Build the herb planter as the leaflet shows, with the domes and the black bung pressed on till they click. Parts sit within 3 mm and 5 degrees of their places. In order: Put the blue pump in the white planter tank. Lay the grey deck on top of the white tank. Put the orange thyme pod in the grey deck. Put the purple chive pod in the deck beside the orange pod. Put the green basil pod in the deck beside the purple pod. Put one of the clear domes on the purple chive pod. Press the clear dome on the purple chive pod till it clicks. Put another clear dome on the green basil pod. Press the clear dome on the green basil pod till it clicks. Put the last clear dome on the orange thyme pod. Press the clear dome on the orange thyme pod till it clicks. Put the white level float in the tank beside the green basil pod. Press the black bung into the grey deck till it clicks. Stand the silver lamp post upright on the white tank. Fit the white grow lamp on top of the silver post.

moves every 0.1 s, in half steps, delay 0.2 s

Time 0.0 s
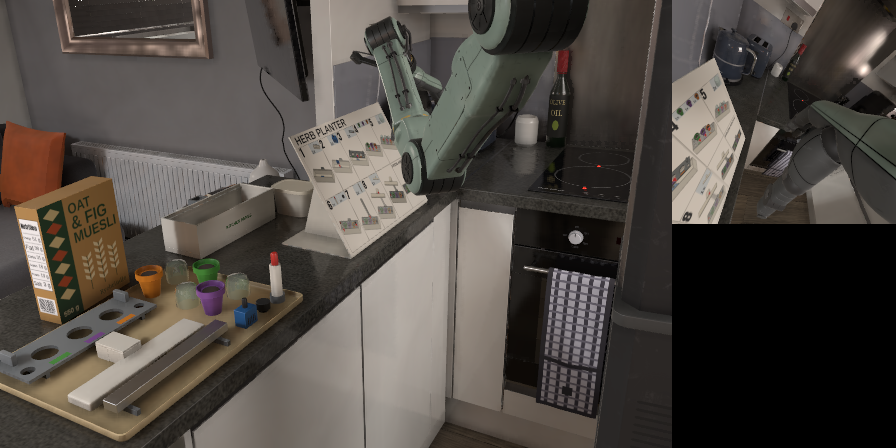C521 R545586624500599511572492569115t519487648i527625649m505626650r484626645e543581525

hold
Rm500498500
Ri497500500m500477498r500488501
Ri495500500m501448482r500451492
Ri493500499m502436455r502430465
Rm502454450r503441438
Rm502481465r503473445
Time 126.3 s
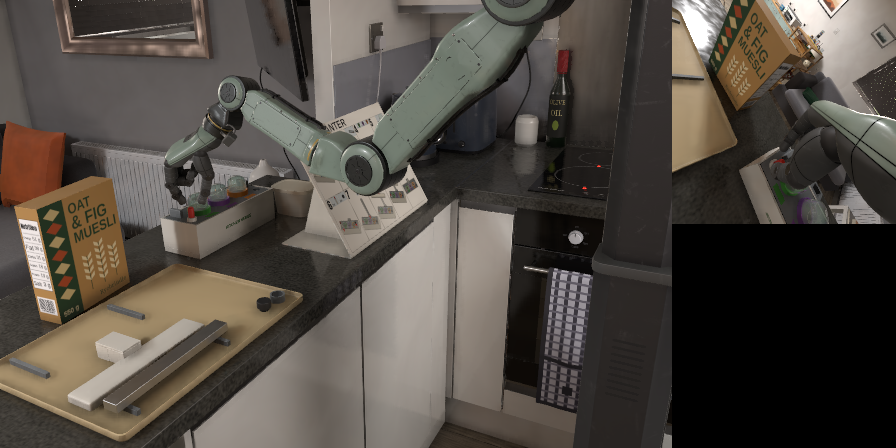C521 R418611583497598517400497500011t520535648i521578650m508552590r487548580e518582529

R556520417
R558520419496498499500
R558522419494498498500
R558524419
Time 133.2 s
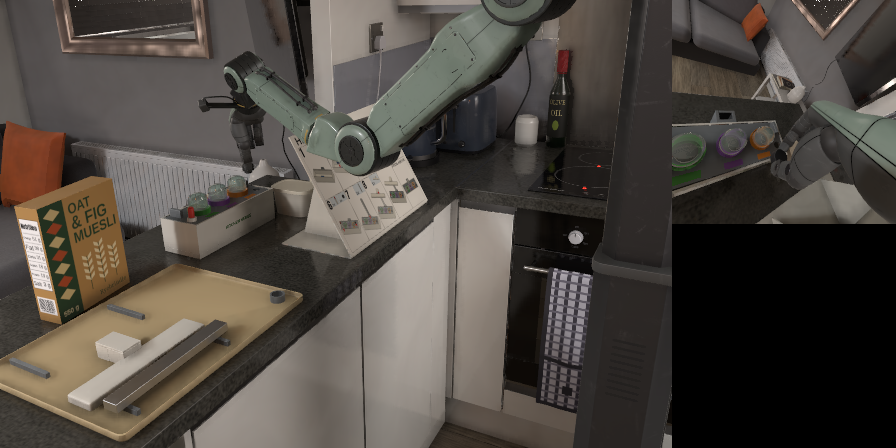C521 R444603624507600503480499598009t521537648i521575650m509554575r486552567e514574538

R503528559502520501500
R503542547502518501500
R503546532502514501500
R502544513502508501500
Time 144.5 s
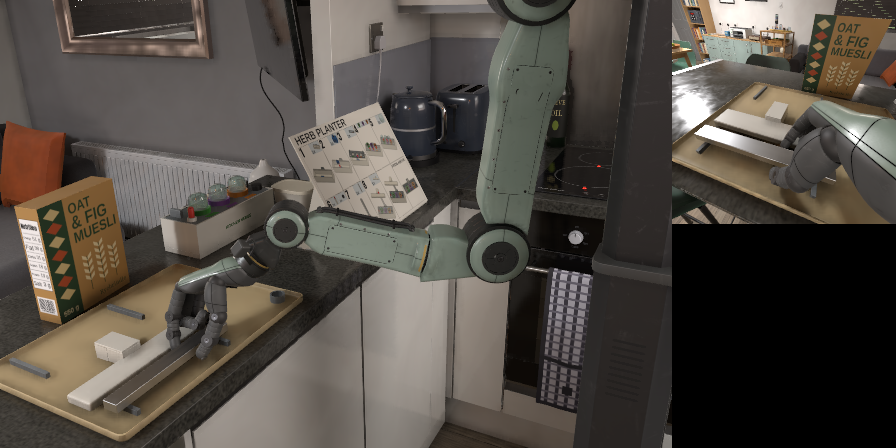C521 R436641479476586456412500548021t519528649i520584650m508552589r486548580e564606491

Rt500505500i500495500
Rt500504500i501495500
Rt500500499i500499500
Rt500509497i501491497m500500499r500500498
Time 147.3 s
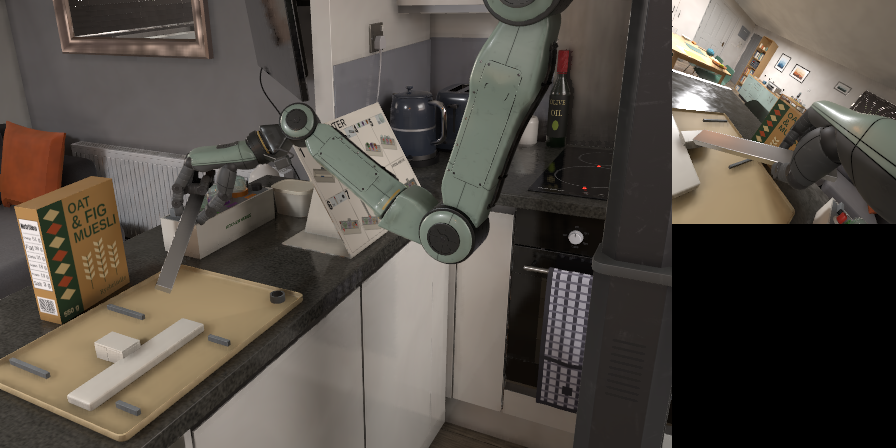C521 R430599533454588493412453491011t519536648i521577650m508554576r486552567e548602505

R486454588532488512500
R486458588533488510500
R486458590531488507500t505524492
R485458592531488507500
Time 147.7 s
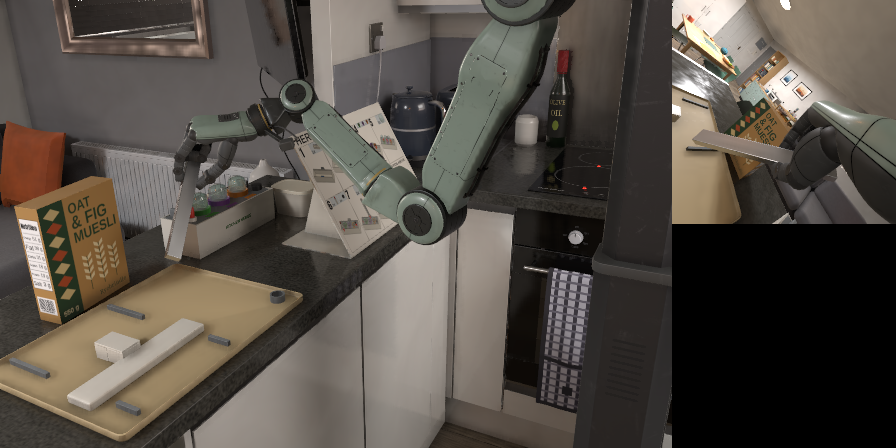C521 R427589553445583508419449470011t519536648i521577650m508554576r486552567e540598516

R484460589531486507500
R484462589531486507500
R483464591532488505500
R483466593532488503500
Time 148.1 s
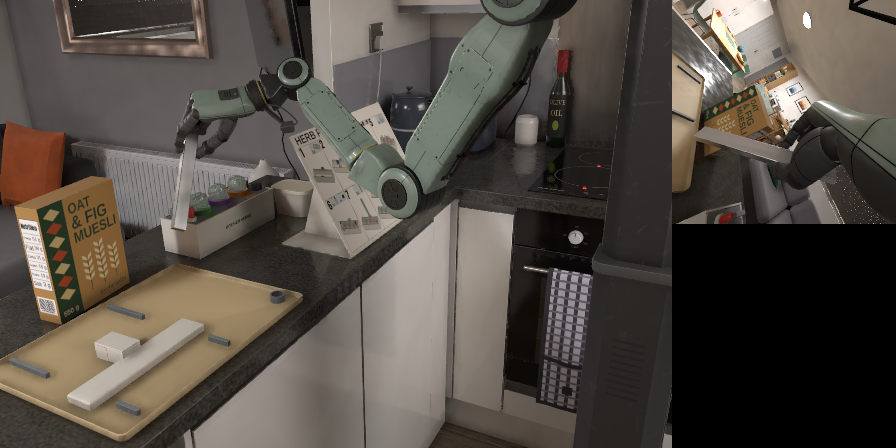C521 R423579574439576522426455450011t521536648i521577650m508554576r486552567e532590529

R483468593532486503500
R483472593532486503500
R482478595530488503500
R481486592531488501500
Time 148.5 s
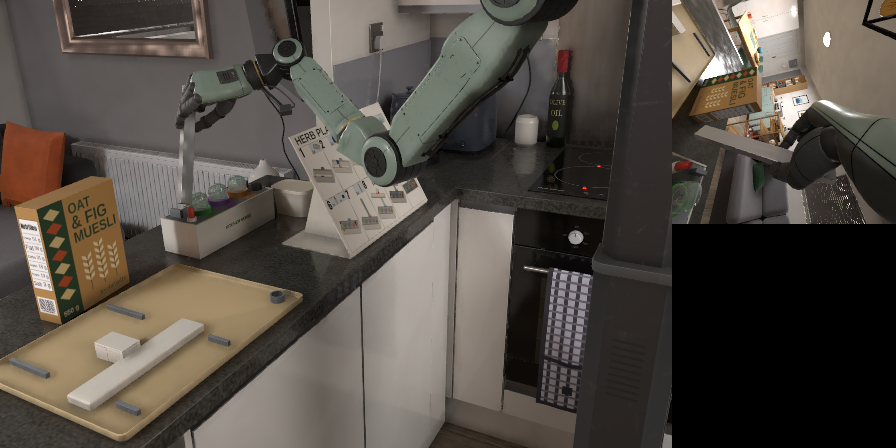C521 R419572595433567533434467433011t521536648i521577650m508554576r486552567e526579543

R482498589532488499500
R483512576529488500500
R488534561527488500500
R494550542523490499500
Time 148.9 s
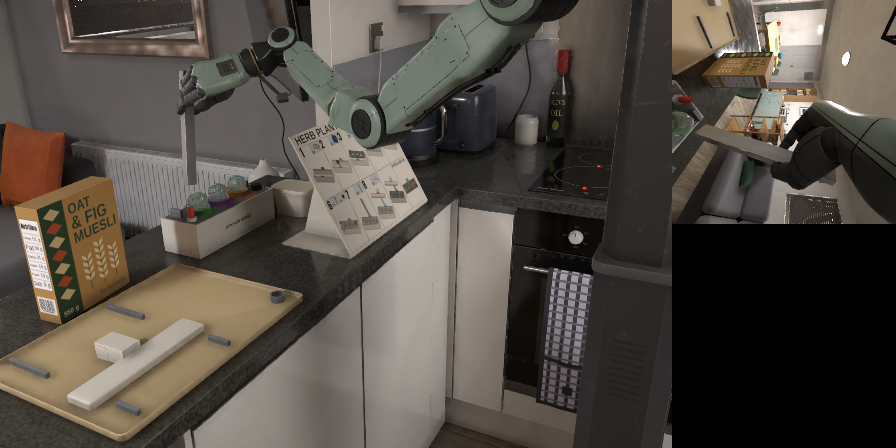C521 R415568614429559539441481422011t521536648i521577650m508554576r486552567e521564556

R496550520517494499500t502524492
R499540504511496499500
R501526498
R501514498
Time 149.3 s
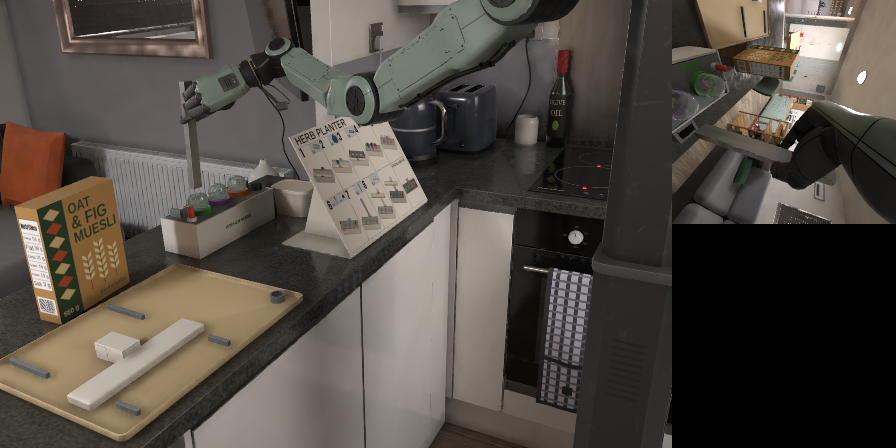C521 R412577627425550544449498414011t521536648i521577650m508554576r486552567e519556561

hold
hold
hold
hold
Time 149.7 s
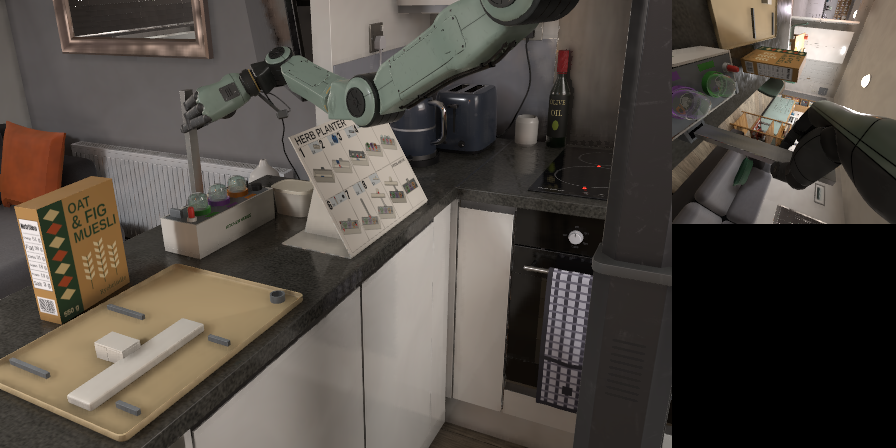C521 R412581627425550544449500414011t521536648i521577650m508554576r486552567e519557561

hold
hold
R501498498
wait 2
R496506501502500499500
R493512502502498499500
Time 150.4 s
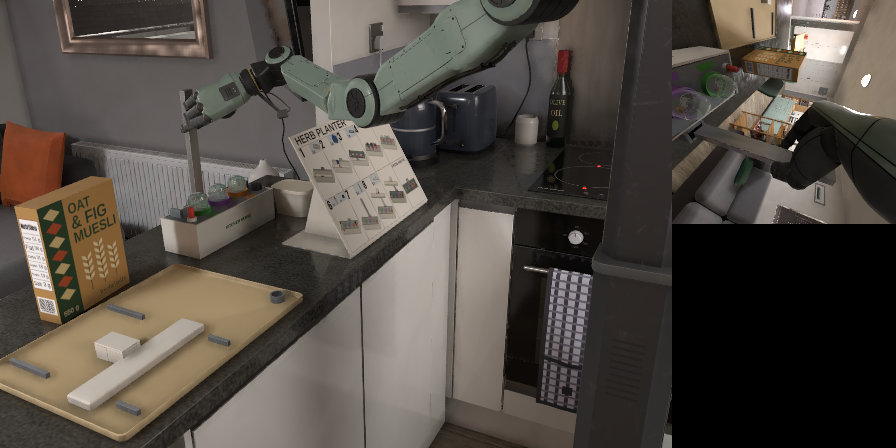C521 R412581626425550544449500414011t521536648i521577650m508554576r486552567e519557561

R493512502
R498510501
R500510500
R502512499
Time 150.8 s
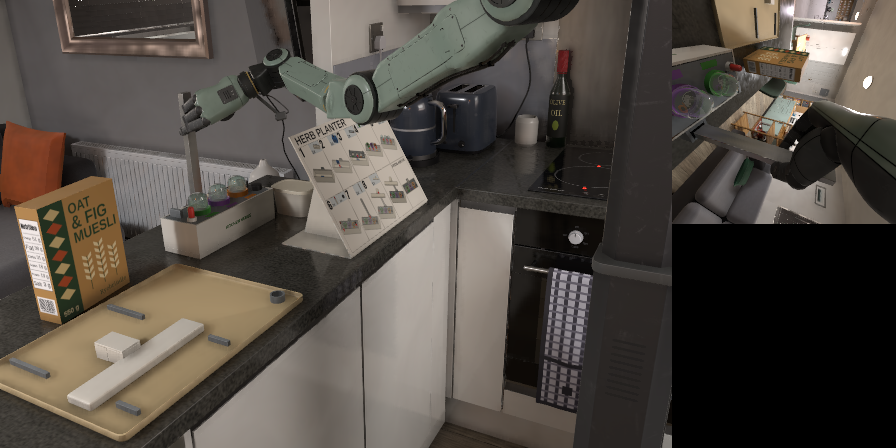C521 R411583627425550544450501413011t521536648i521577650m508554576r486552567e518555561

R502516499
R500522500
R500528500
R500532500
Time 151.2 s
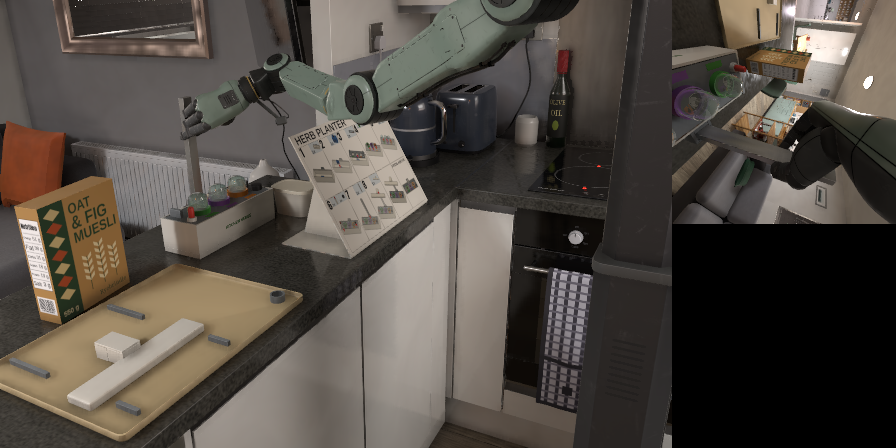C521 R411586627425550544450501413011t521536648i521577650m508554576r486552567e519556561

R501530498
R500524500
R500516500t501524492i504476491
R501508498
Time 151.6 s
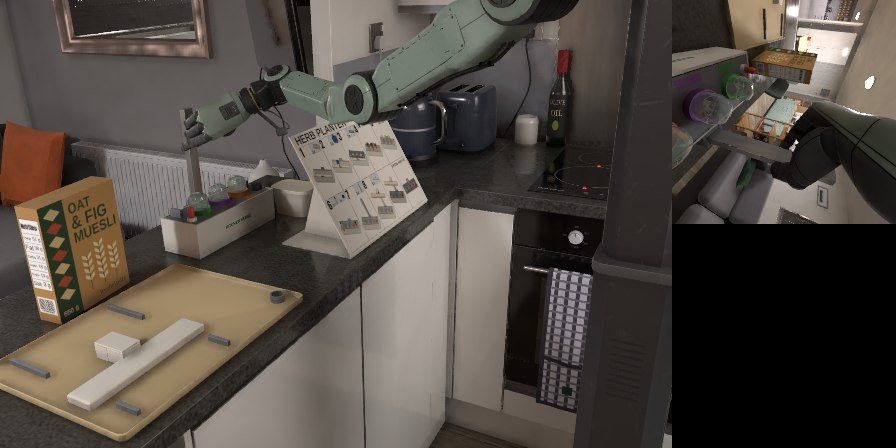C521 R411592627425550544450501413011t521536648i521577650m508554576r486552567e519555561

hold
hold
hold
hold
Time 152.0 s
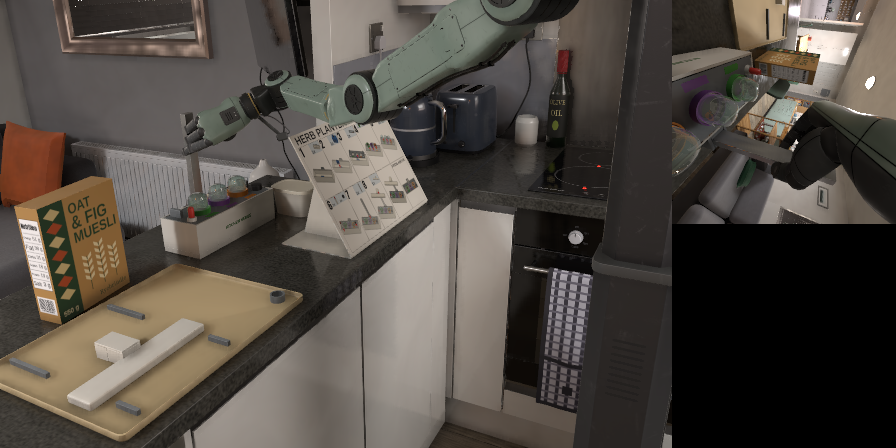C521 R411595627425550544450501413011t520536648i521577650m508554576r486552567e518555561

hold
Rt501518495i502482494
Rt501506499i501494499
Rt500499500i501500500
Ri500501500
hold
Rt500500499i500501500
Rt500498500i500502500
Rt500493500i499507500m500499504r500498503
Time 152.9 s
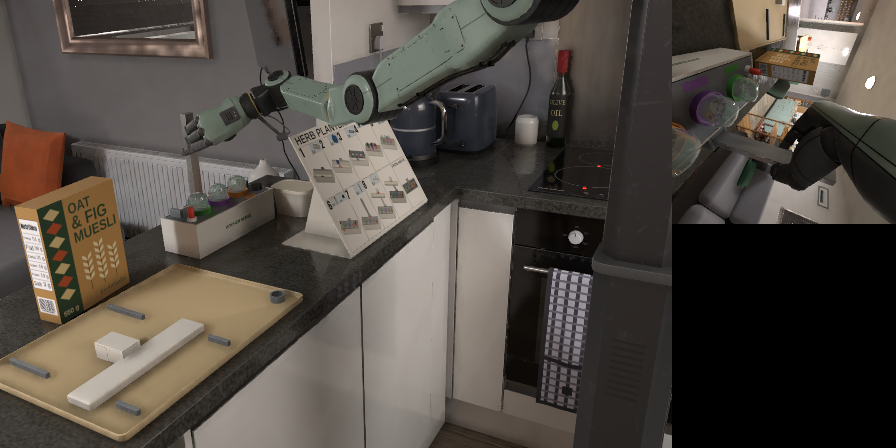C521 R411595627425550544450501413014t520534648i521579650m508554576r486552567e518555561

Rt500489501i499510500m500498508r500497507
Rt500488501i499511500m500498509r500497508
Rt500490500i500509500m499500507r500498507
Rm499500506r500500505
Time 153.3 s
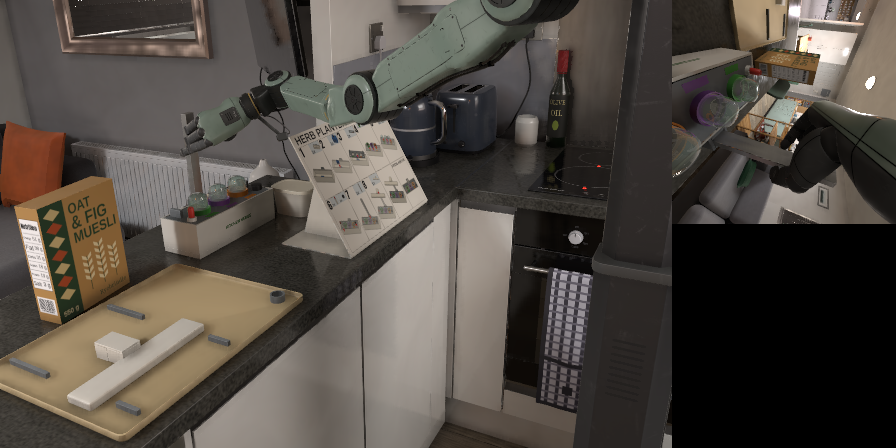C521 R411595627425550544450501413023t520527648i520585650m508553580r486550571e518555561

Ri500503500
Rr500500502
hold
R509496497
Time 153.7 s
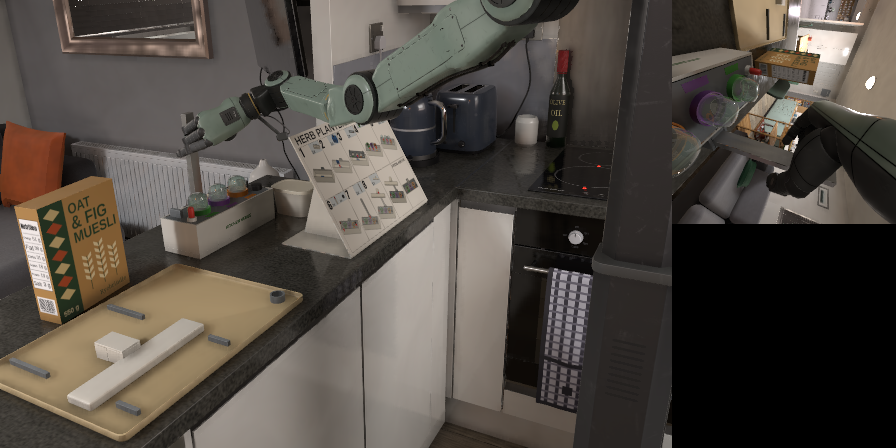C521 R411595627425550544450501413037t520518648i520594650m508552589r486549579e518555561

R520494489
R531492480501498498500
R532486470500496494500
R512484452501492484500
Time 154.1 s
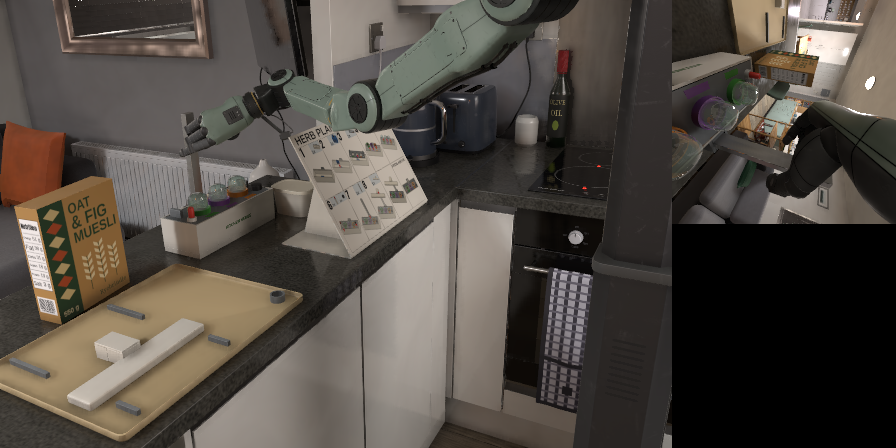C521 R414594625425550544450501413037t520517648i520595650m508552589r486548579e520559560

R488484434501488475500
R477486416500486471500
R475490403500486471500
R479494396499488475500
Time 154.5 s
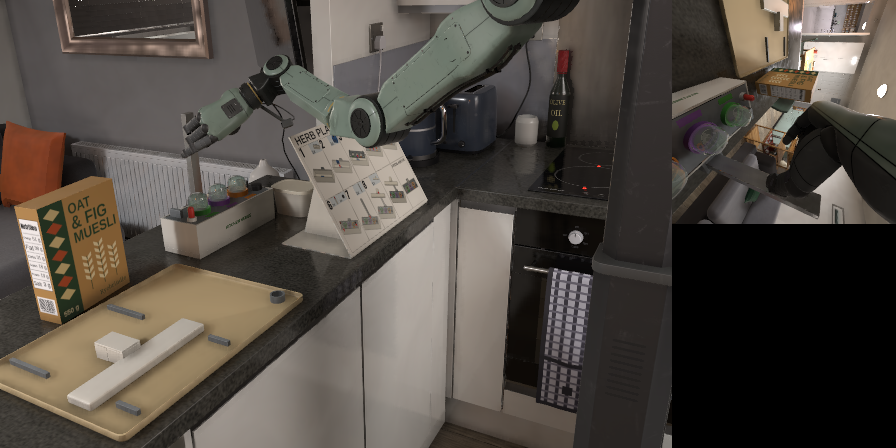C521 R416591613430560539457508410037t520517648i520595650m508552589r486548579e521565554

R483498395499490477500
R487506396499492481500
R489510397498492485500
R491516397497494489500
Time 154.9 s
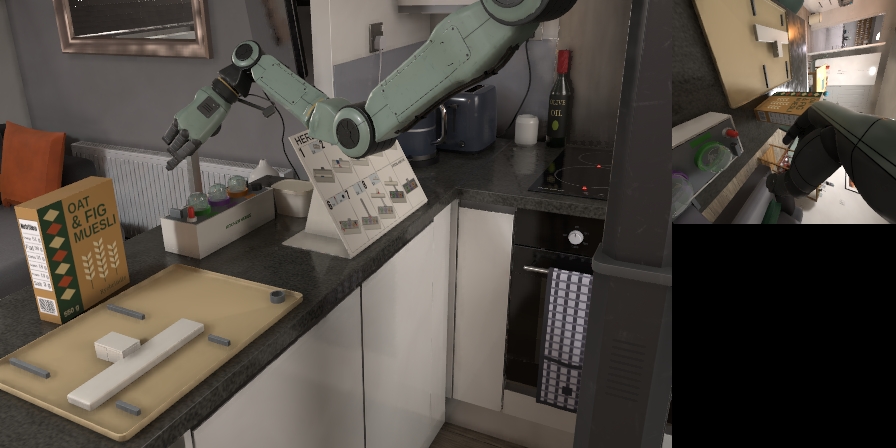C521 R412591590440572534467516407037t520517648i520595650m508552589r486548579e514568546

R493518398498498493500
R497522397497500495500
R499524399
R501530400498502499500
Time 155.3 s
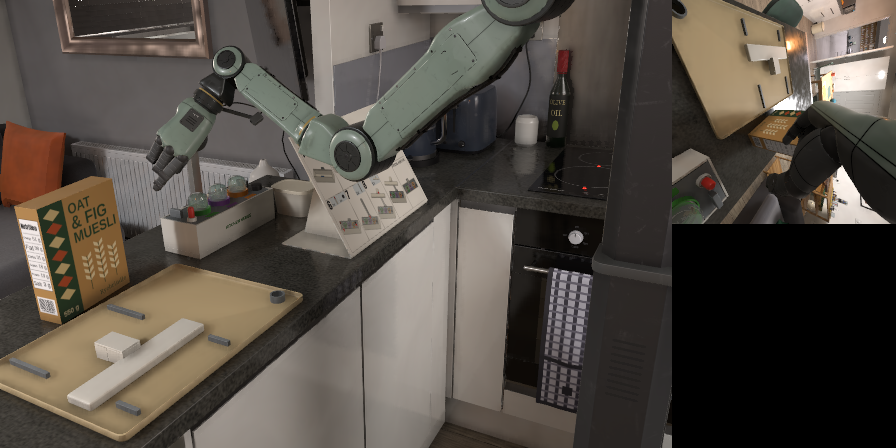C521 R411595566444577531471517406037t520517648i520595650m508552589r486548579e512575534

R503534401498502501500
R505534401496504505500
R506534402496504507500
R507536400496504507500
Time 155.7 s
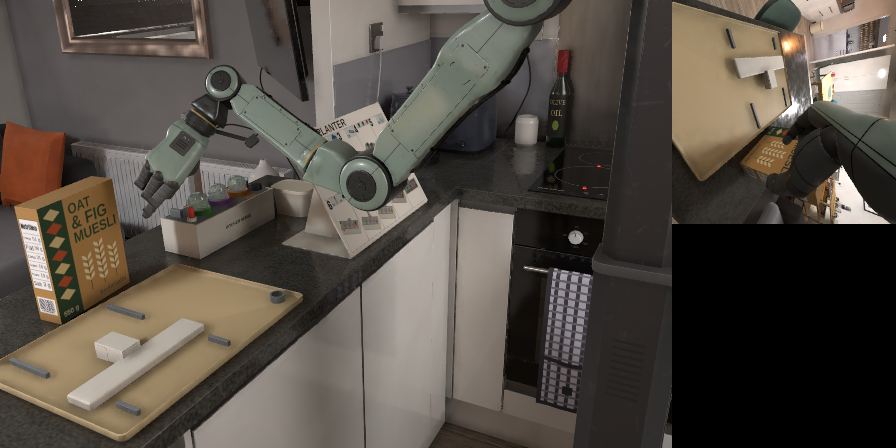C521 R411601544445577531469516406037t520517648i520595650m508552589r486548579e516584521

R508540402498506508500
R508542402497508510500
R508540402497506511500
R508540402497506511500
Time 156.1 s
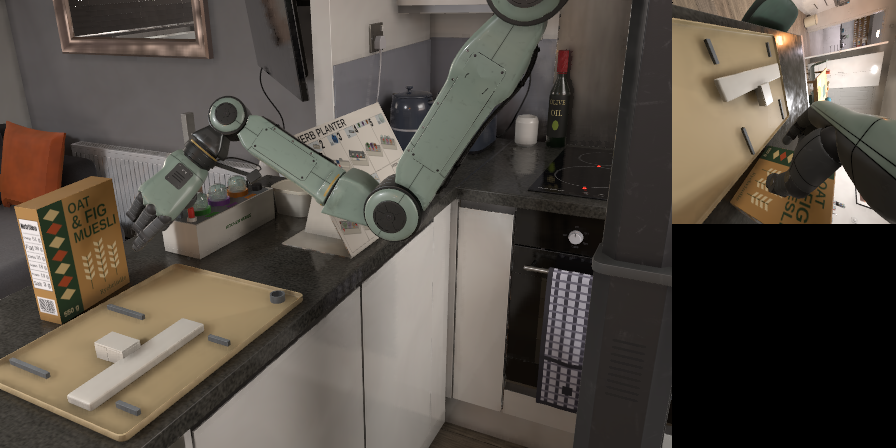C521 R413610522442575533463512408037t520517648i520595650m508552589r486548579e526593508

R510542403497506511500
R508542404498506512500
R508542404498508512500
R507540406497506511500
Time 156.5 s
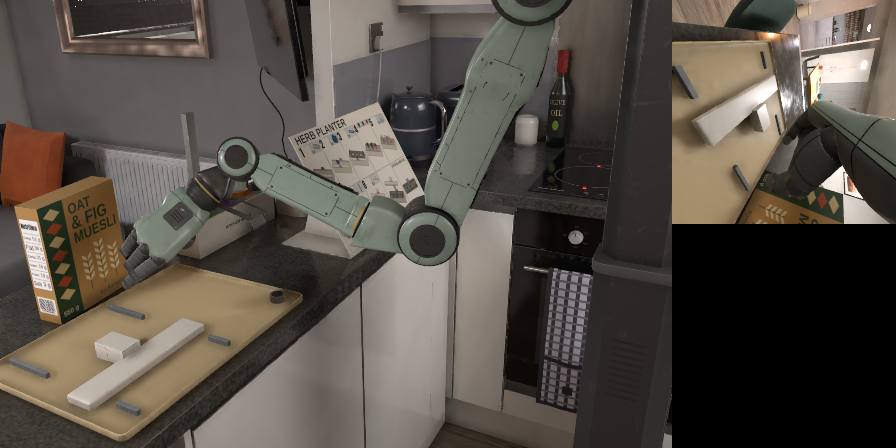C521 R414619500438570535457507410037t520517648i520595650m508552589r486548579e538600497

R505536414497506511500
R503528434497506510500
R501520454498504508500
R498514479
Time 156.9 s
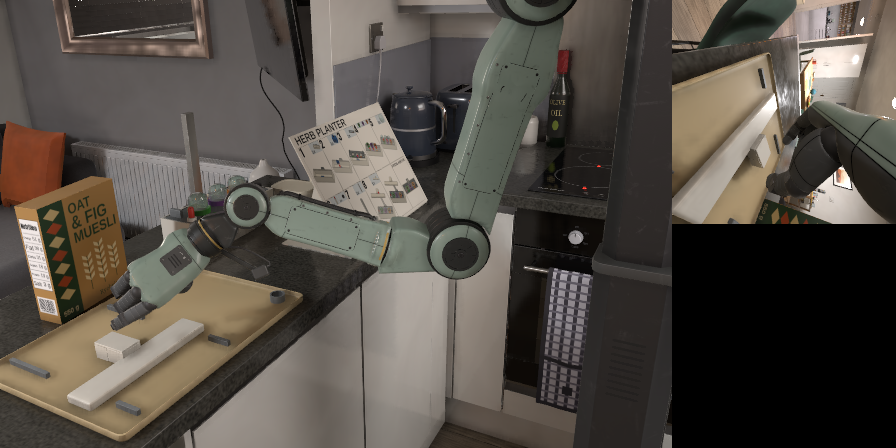C521 R415627480435566537452502412037t520517648i520595650m508552589r486548579e547603490

R497512497
hold
hold
hold
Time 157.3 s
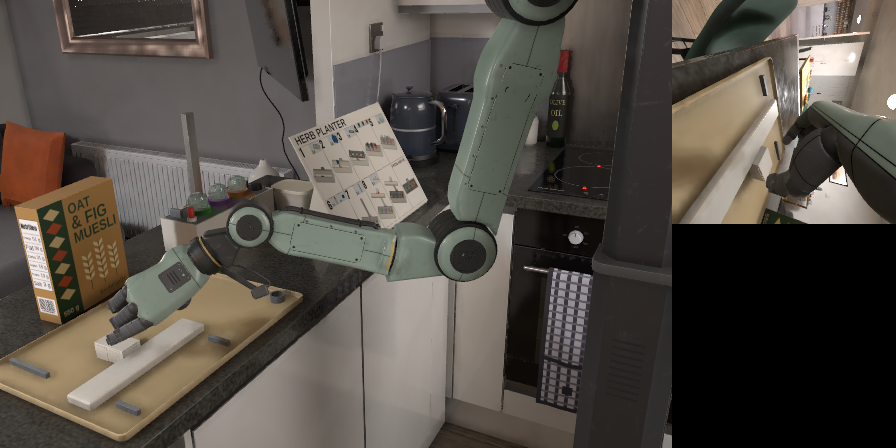C521 R415630476433564538451500413037t520517648i520595650m508552589r486548579e550604489

R498506501
R493514504
R487524509500498500500
R482534511
R482536511
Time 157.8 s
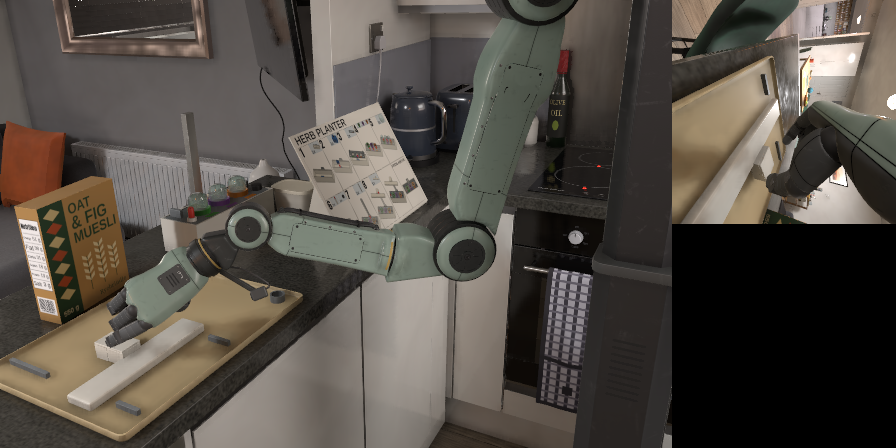C521 R414631477433564537451500413037t520517648i520595650m508552589r486548579e549603489

R483532509
R488526505
R495518503
R498506501
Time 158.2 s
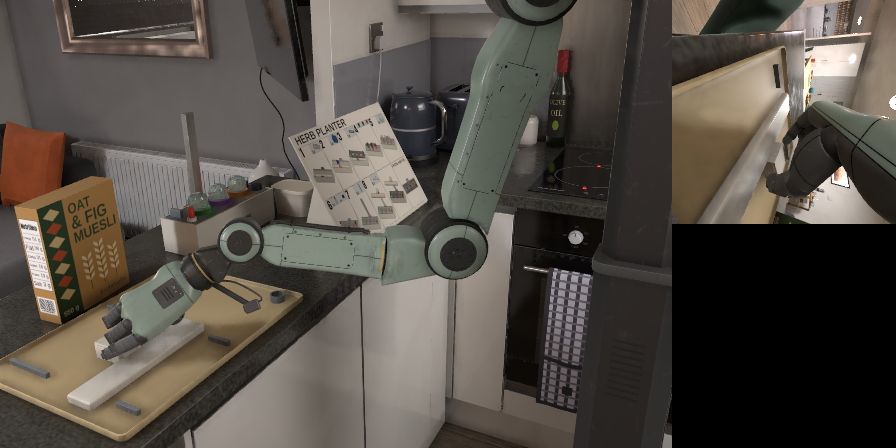C521 R410639479433564537451500413037t520517648i520595650m508552589r486548579e546603490

hold
R500500500
hold
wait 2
Rt500504500i500496500
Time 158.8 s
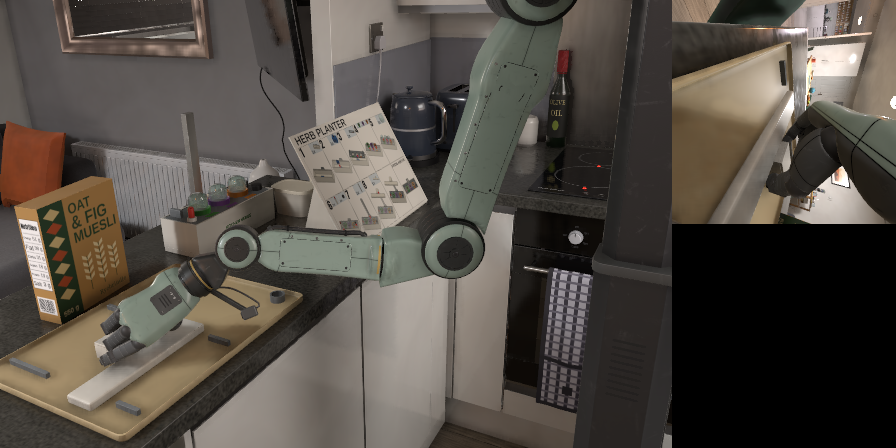C521 R409641479433564537452500413037t520517648i520595650m508552589r486548579e545602490

Rt500505500i500495500
Rt500505500i500495500
Rt500504500i500495500
Rt500503500i500495500
Rt500503500i500495500
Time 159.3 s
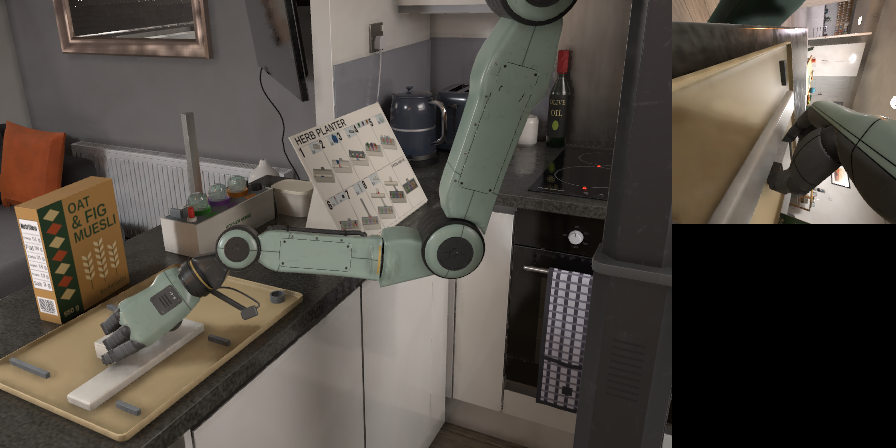C521 R409641479433564537452500413030t520522648i520590650m508552589r486548579e545602490

Rt500503500i500494500
Rt500504500i500494500
Rt500504500i500494500
Rt500499500i500498499
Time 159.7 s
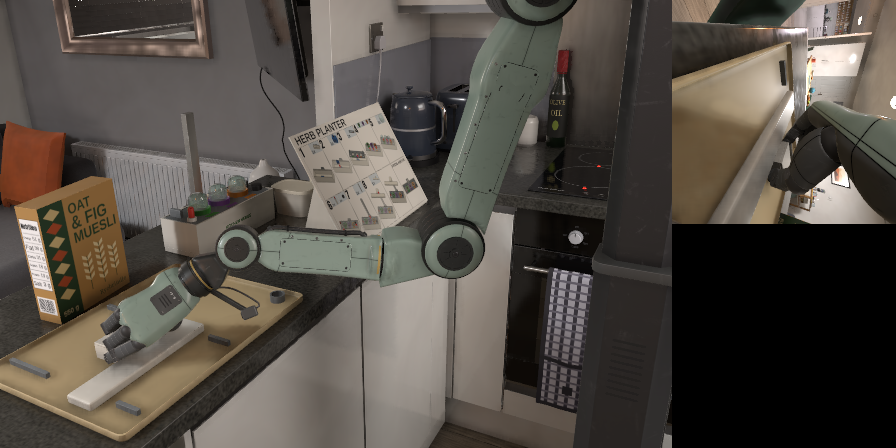C521 R409641479433564537452500413023t520526649i520584650m508552589r486548579e545602490

Rt501517496i503481495m500500499r500500499
Rt503535489i506465487m500500496r500500496
Rt505548480i509454478
Rm500500496r500500496
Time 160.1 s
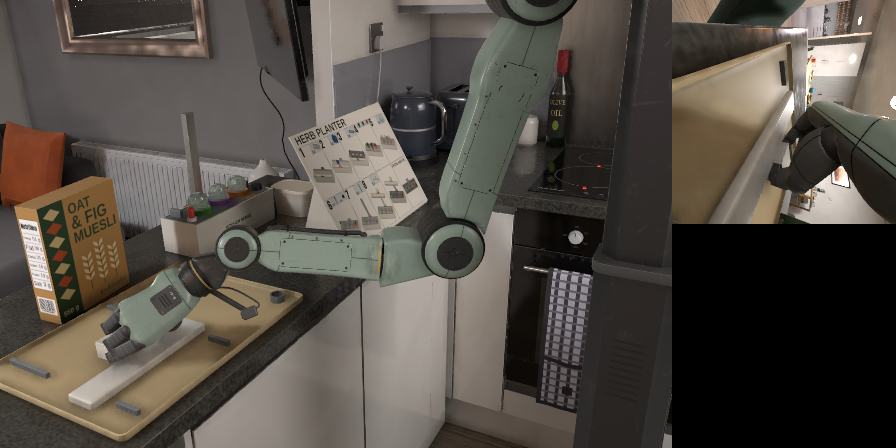C521 R409641479433564537452500413020t520527648i521581650m508552588r486548579e545602490

Rt505548480i508454478m501500496r500500497
Rr500501497
R500492500m500500496r500501497
R500480500
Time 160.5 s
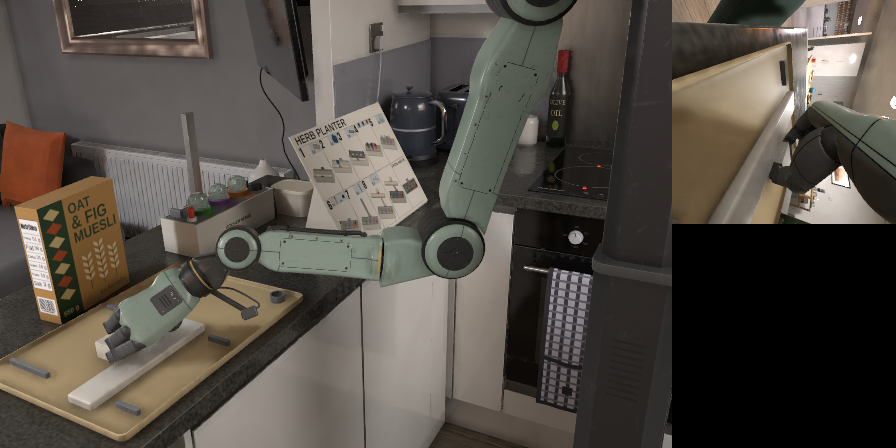C521 R409641479433564537452500413018t520529648i520581650m508552583r486548574e545602490

R502466509i509453477m500500496r500501497
R506454523500498500500
R510444543500496500500
R515438567500496500500m500501498r500501498
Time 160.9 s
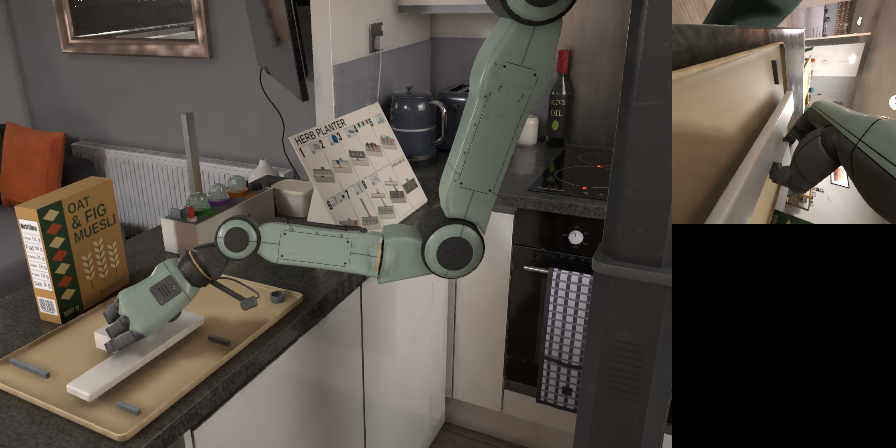C521 R409636481433564537452500412018t520529648i521581650m508552578r486550570e545602490

R520436581500496500500
R520436585
R517438589501498498500
R517438589501496498500
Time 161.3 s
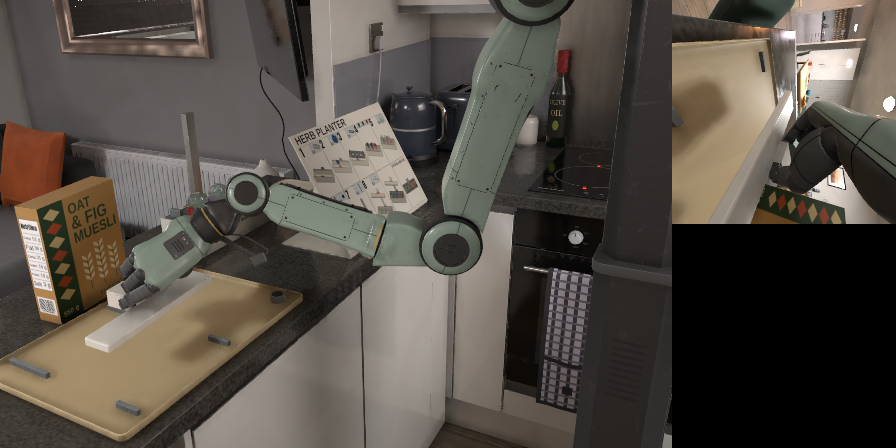C521 R413622495431564534455499411019t520529648i521581650m508553576r486551568e546603493

R517438591
R516440593502498501500
R516442593502496501500
R514444592
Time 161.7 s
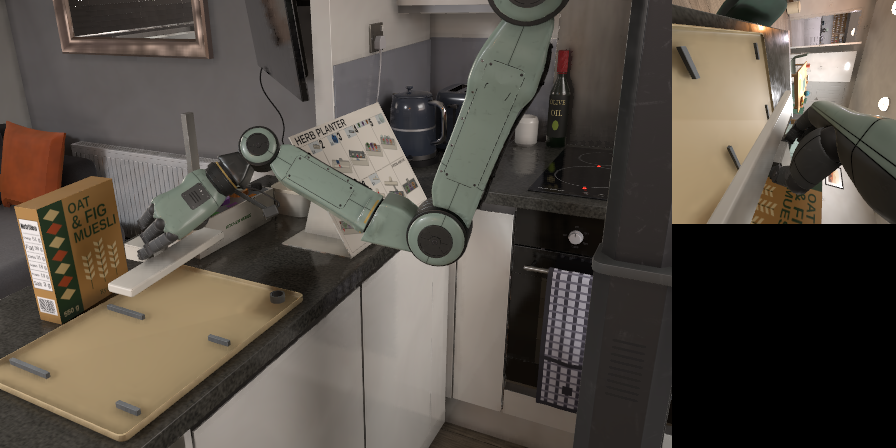C521 R417609515431564533457500410019t520529648i521581650m508553576r486551568e543601499

R512444593501498498500
R511446595501498498500
R511448597501498498500
R511448597
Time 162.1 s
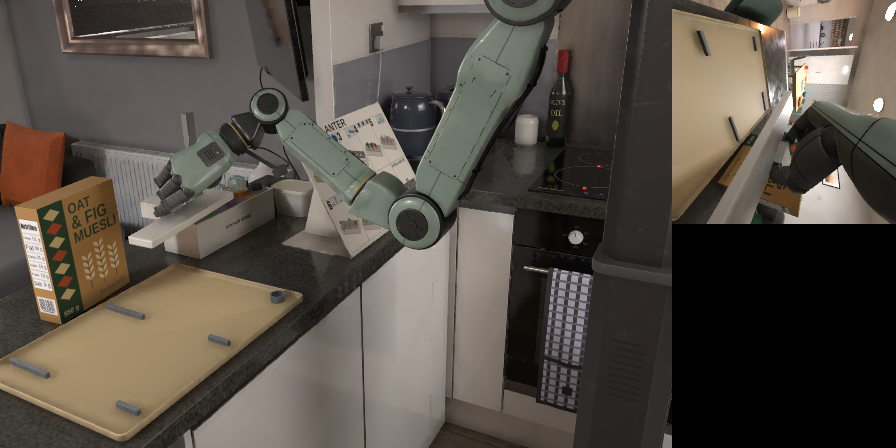C521 R420596535429564531460500408019t520529648i521581650m508553576r486551568e536598509

R509448597500500500500
R507450596500500500500
R505452595
R503456595
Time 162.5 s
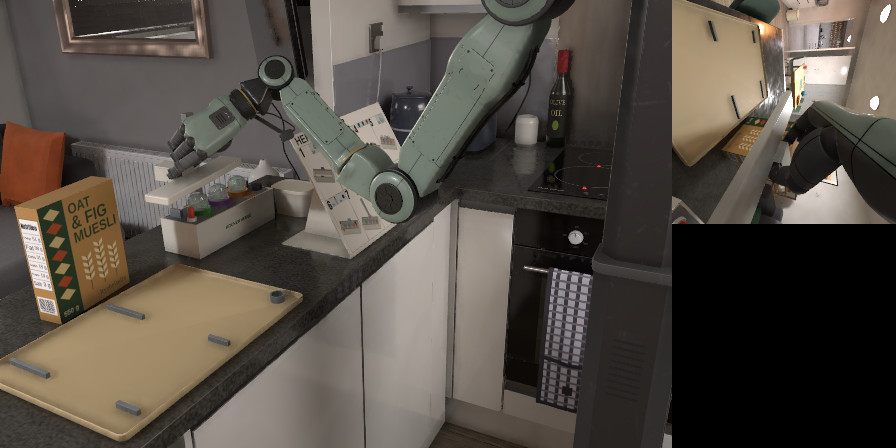C521 R422585557429564530461500408019t520529648i521581650m508553576r486551568e529591523

R500456598501502498500
R500458598500504500500
R498460598500504500500
R495462599502506501500
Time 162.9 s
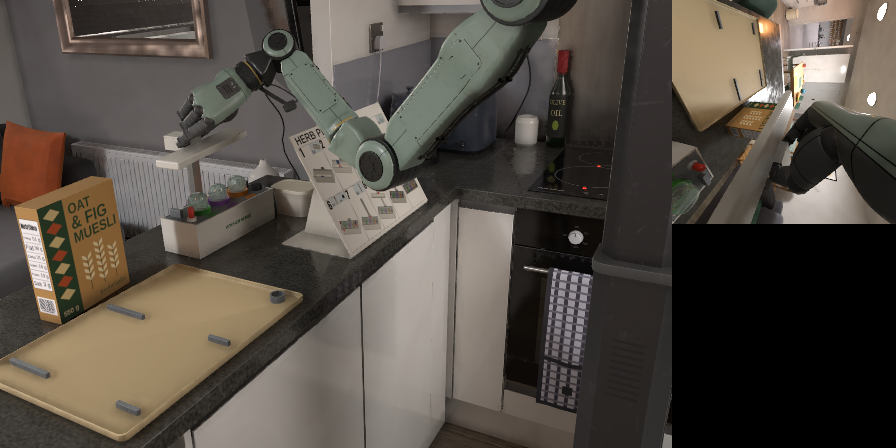C521 R423575579430564530461500408019t520529648i521581650m508553576r486551568e524581537

R493464600502508499500
R491466600501508498500
R489470599500508500500
R486474594502510501500
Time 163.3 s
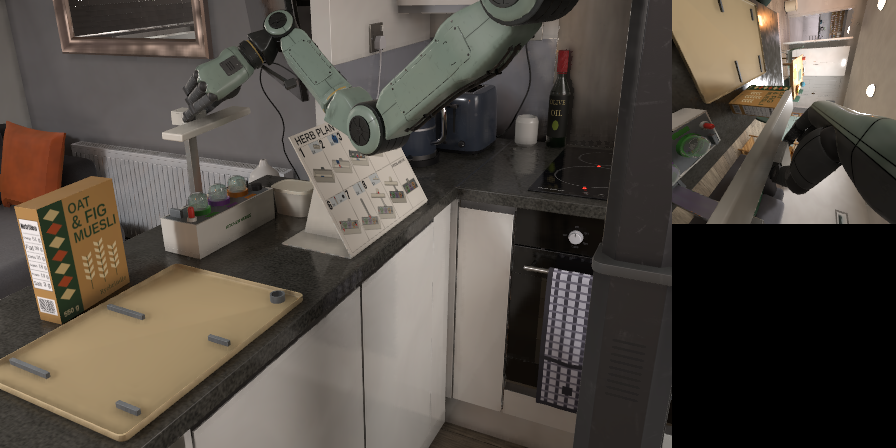C521 R421567601431565533457500410019t520529648i521581650m508553576r486551568e520568551

R487482578502510501500
R490494553502510501500t507547480m500501500r500501500
R492504527
R496508507502504501500
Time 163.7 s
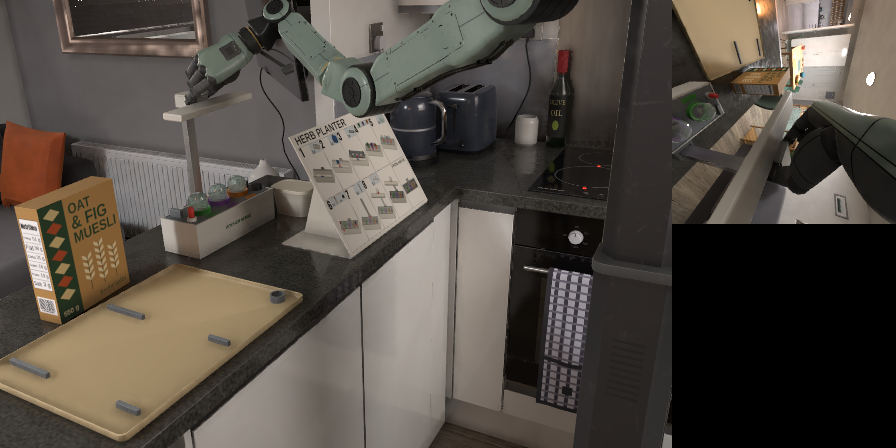C521 R419562621433564537452500412019t520529648i521581650m508553576r486551568e517552563

R498508499
hold
hold
hold
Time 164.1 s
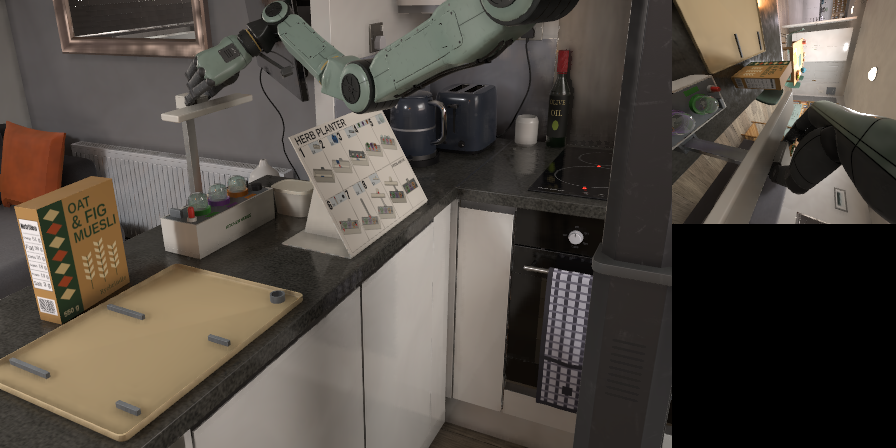C521 R418564623434564539449500414019t521529648i521581650m508554576r486552568e517551564

R499508498497500497500
R497514497495500494500
R499514498
R500510500499500498500
R500510500
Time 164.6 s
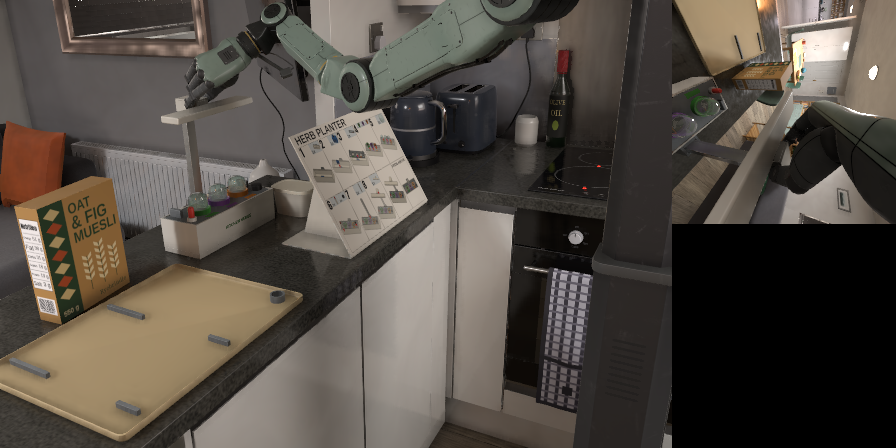C521 R418566623435566538449500414019t521529648i521581650m508554576r486552568e517550564

R500510500
R501516498
R501520498
R500522500
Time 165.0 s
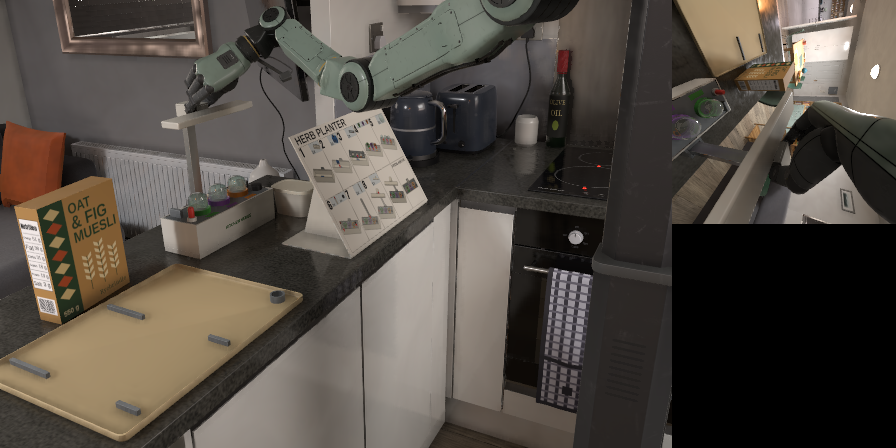C521 R418569623436567538449500414019t521529648i521581650m508554576r486552568e517550564

R500518500
R502510499
R502504499
hold
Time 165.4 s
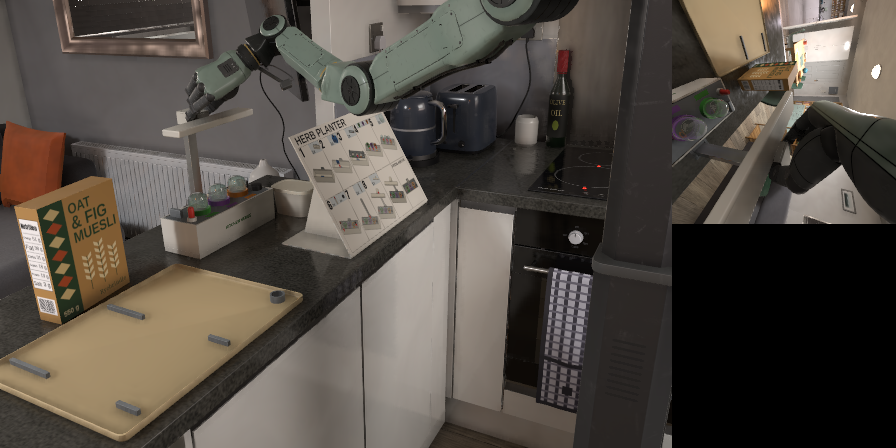C521 R418573623436567538449500414019t521529648i521581650m508554576r486552568e517551563

hold
hold
hold
R500502500t505536487i506463485
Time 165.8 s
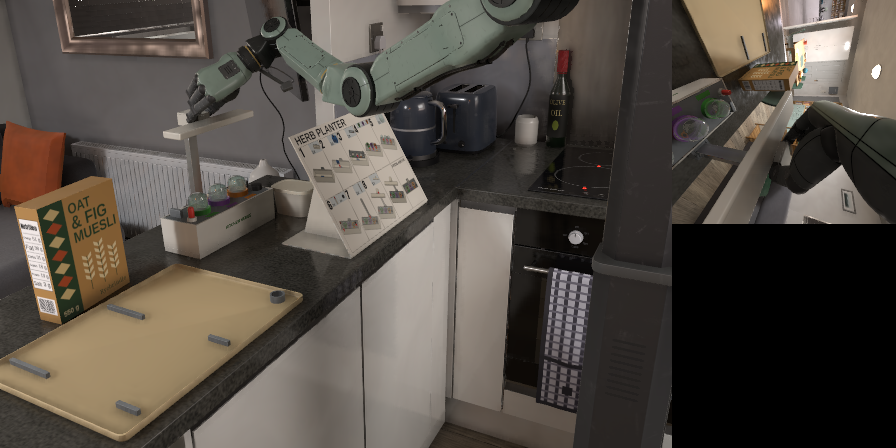C521 R418574623436567538449500414019t521529648i521581650m508554576r486552568e517552563

Rt501513497i501487497
Rt501500500i501500500
Rt500499500i501501500
hold
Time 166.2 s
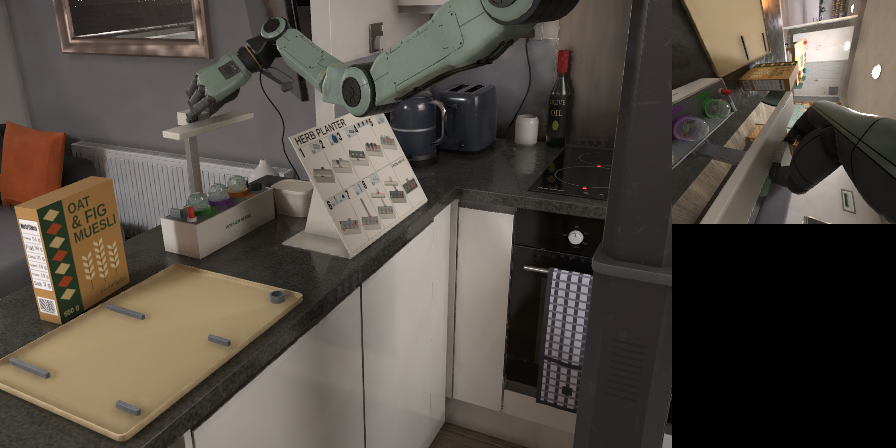C521 R418574623436567538449500414020t520528648i520581650m508554576r486552568e517552563

Ri500501500
Rt500498500i500502500
Rt500494500i499506500m500499504r500499503
Rt500491500i499510500m500500507r500499506
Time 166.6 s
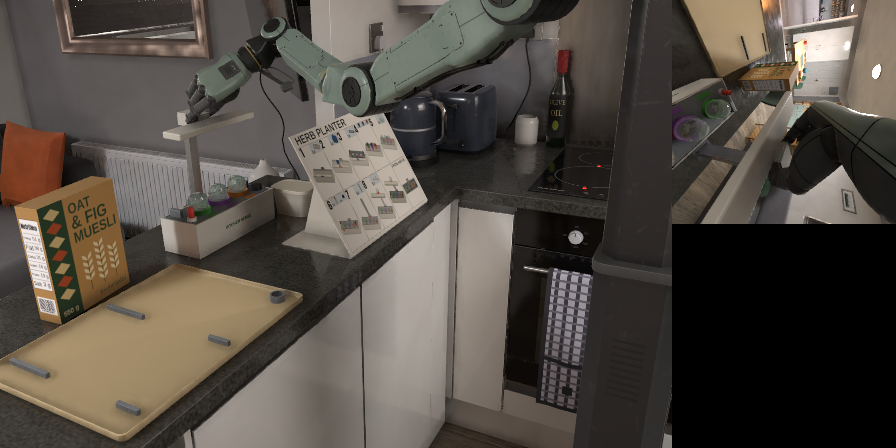C521 R418574623436567538449500414024t520526648i521584650m508554576r486552568e517552563

Rt499491500i499511500m500500507r500499506
Rt499491500i499510500m500500507r500499506
Rt500493500i500508500m500499506r500498505
Ri500504500m500499505r500498505
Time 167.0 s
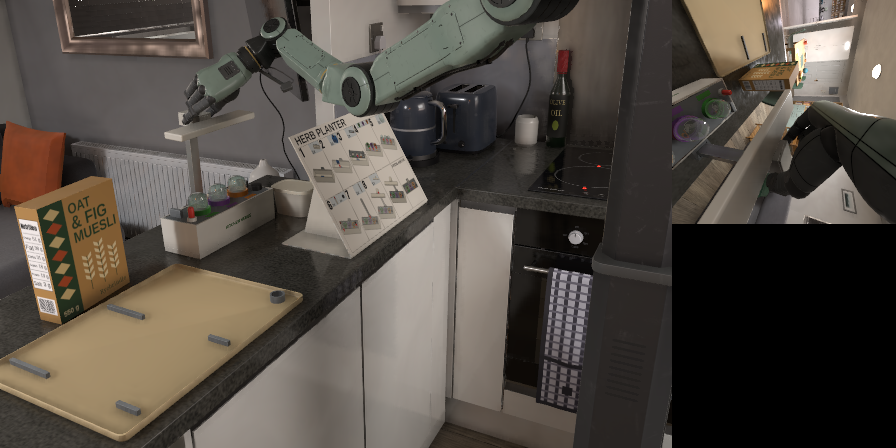C521 R418574623436567538449500414038t520517648i520595650m508554583r486551574e517552563

Rt500498500
R500498500
R503490497
R508480494
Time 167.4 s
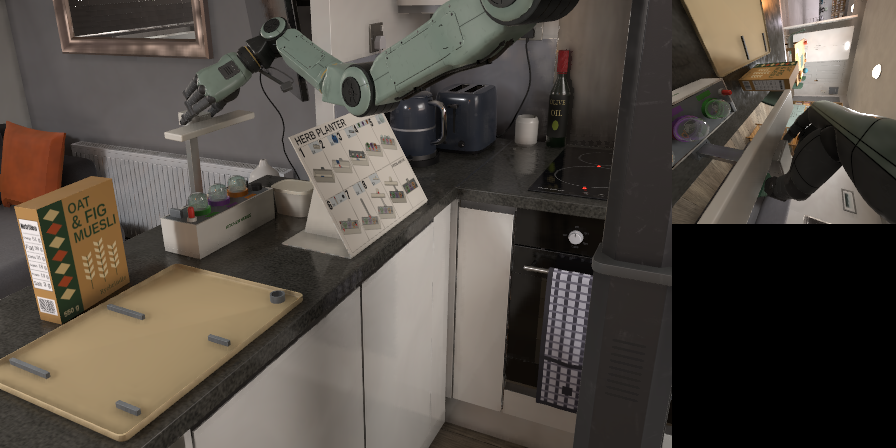C521 R418574623436567538449500414046t520511648i519600650m508552589r486548579e517552563

R517466491499498502500
R530454490499498504500
R556458500495498509500
R584470513492496512500
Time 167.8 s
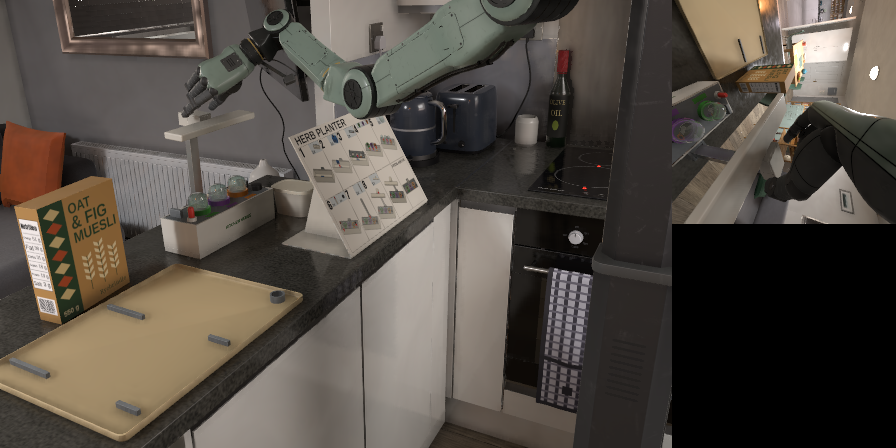C521 R421568621435566537450499413046t519511648i519600650m508552589r486548579e518553563

R599482517493496508500
R603490518497498503500
R597500519501500498500
R587506518504502493500
